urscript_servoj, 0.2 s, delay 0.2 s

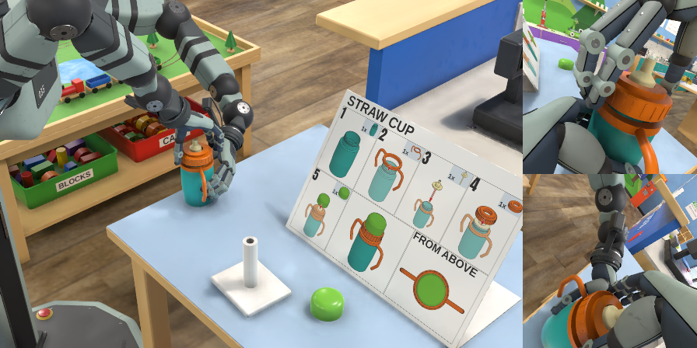R joints 139 18 34 128 14 11 -38, 429 -45 116, 0 -1 -100, 72 70 -1, 77, tips 13 -5 105, 17 84 105, 3 85 105, -11 84 103. L joints 78 27 70 80 6 -45 -43, 429 -51 49, -74 -55 -38, -59 80 0, 61, tips 12 -3 105, 18 -77 106, 3 -77 105, -10 -78 102. Torso joints 746. Base. Camera 604 -1252 902, -3 82 -57, 100 3 0
servoj([2.4255, 0.3099, 0.5971, 2.2294, 0.2409, 0.1913, -0.6571]) # right
rq_move(11) # right
set_thumb([0.013, -0.005, 0.105]) # right
set_index([0.017, 0.084, 0.105]) # right
set_middle([0.003, 0.085, 0.105]) # right
set_ring([-0.011, 0.084, 0.103]) # right
servoj([1.3553, 0.4737, 1.2192, 1.3880, 0.1000, -0.7854, -0.7493]) # left
rq_move(62) # left
set_thumb([0.012, -0.003, 0.105]) # left
set_index([0.018, -0.077, 0.106]) # left
set_middle([0.003, -0.077, 0.105]) # left
set_ring([-0.010, -0.078, 0.102]) # left
set_torso([0.746])
set_base([0.000, 0.000, 0.0000])

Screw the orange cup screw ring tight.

servoj([2.3236, 0.3682, 0.5157, 1.9593, -0.0281, -0.4245, -1.4464]) # right
set_index([0.018, 0.085, 0.105]) # right
set_middle([0.004, 0.084, 0.105]) # right
servoj([1.3551, 0.4744, 1.2189, 1.3881, 0.0996, -0.7866, -0.7495]) # left
rq_move(108) # left
set_thumb([0.012, -0.022, 0.104]) # left
set_index([0.017, -0.068, 0.106]) # left
set_middle([0.003, -0.073, 0.105]) # left
set_ring([-0.009, -0.074, 0.102]) # left
set_base([0.000, 0.000, -0.0004])
